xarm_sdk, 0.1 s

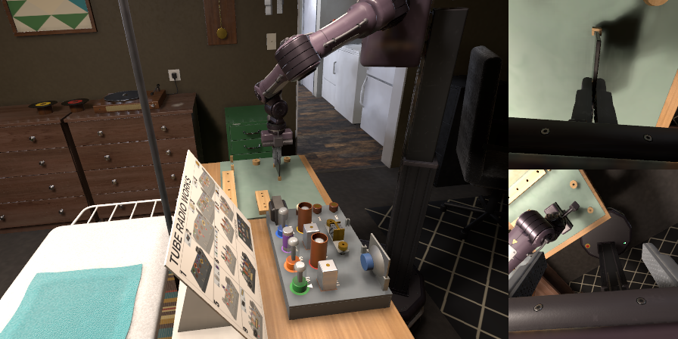R 436 88 574, 0 0 -100, 0 -100 0, 110. L 390 221 62, 0 0 -100, -88 -47 0, 3. Base. Camera 41 1250 595, 35 -81 -46, -93 -38 -5
right.set_servo_cartesian([436.4, 88.0, 573.8, 179.9, 0.1, 0.1])
right.set_gripper_position(850)
left.set_servo_cartesian([389.7, 221.3, 62.5, 179.8, -0.2, -61.8])
left.set_gripper_position(20)
base.move(0.0, 0.0, 0.0)

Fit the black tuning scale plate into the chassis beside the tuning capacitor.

right.set_servo_cartesian([435.9, 87.9, 574.0, 179.9, 0.1, 0.1])
left.set_servo_cartesian([384.1, 228.0, 102.2, 179.7, -0.2, -61.8])
left.set_gripper_position(0)
base.move(-0.1, -0.1, 0.0)
